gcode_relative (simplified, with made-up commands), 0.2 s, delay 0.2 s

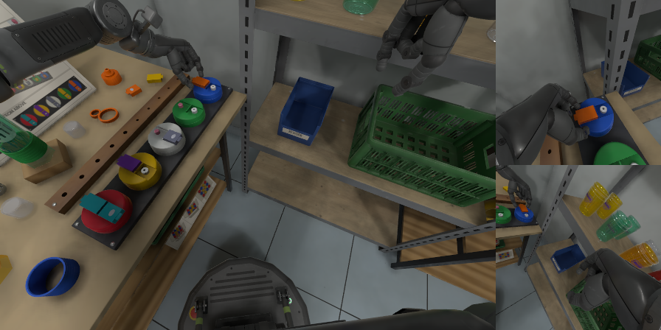R 399 -248 1048, 0 0 -100, 100 1 0, 24, tips 15 20 124, 15 74 126, 6 43 74, -10 40 66, -21 39 59. L 673 81 856, -21 -38 -90, -88 48 0, 24, tips 15 -20 125, 15 -75 126, 6 -43 74, -10 -40 66, -22 -39 59. Base. Camera 159 -9 1233, 50 -7 -86, -10 -99 2

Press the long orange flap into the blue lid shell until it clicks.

T1 G91 G1 X0.0 Y0.0 Z0.0 A0.0 B0.0 C0.0 S23.7
T2 G91 G1 X1.1 Y-0.7 Z0.6 A0.0 B0.0 C0.0 S22.5
